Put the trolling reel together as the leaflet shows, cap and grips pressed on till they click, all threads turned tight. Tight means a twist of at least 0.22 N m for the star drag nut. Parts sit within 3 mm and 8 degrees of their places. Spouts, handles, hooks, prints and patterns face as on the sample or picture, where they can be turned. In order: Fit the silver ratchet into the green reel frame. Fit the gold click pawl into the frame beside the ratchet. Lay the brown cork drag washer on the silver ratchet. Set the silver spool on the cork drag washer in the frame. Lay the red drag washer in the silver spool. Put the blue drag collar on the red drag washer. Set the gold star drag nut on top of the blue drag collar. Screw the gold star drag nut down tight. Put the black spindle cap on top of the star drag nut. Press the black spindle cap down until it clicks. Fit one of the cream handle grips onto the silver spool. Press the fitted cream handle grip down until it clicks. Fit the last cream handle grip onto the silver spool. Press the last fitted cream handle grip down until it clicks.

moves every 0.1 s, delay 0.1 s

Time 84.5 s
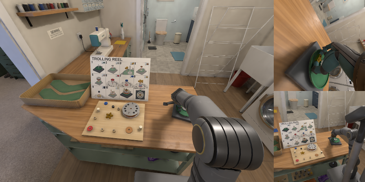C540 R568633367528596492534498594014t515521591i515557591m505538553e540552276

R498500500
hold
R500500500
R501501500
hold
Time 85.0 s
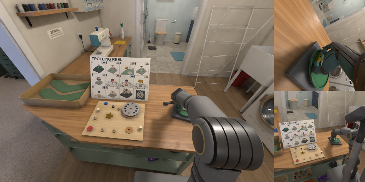C540 R568633367528596492534499594014t515521591i515557591m505538553e540552276

R501502500
R501503500
R500502501
R499501502
hold
R499499502
hold
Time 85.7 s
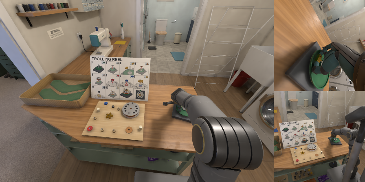C540 R568633365527596492534498594014t514521591i515557591m505538553e540552274

R500499502
R501500501
R501501501
R501502500
hold
R500502501
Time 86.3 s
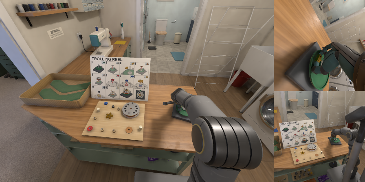C540 R568633368528596492534498594014t515521591i515557591m505538553e540552276

R500500502
R501499502
R501500501
R500501500
hold
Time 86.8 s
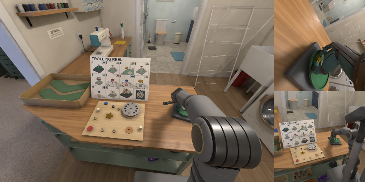C540 R568633368528596492534499594014t515520591i515556591m505538553e540552277

R500502500
R501503500
hold
R501501501
R502501501
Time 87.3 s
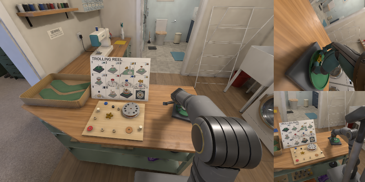C540 R568633366527596492534498594014t515520591i515557591m505538553e540552274

R503500501
R503499501
R501499500
R500500500
R500501500
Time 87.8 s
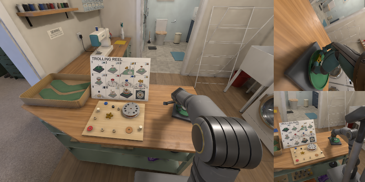C540 R568632368528596492534498594014t515520591i515556591m505538553e540552277

R501502500
hold
R501502500
R502502500
R503500499
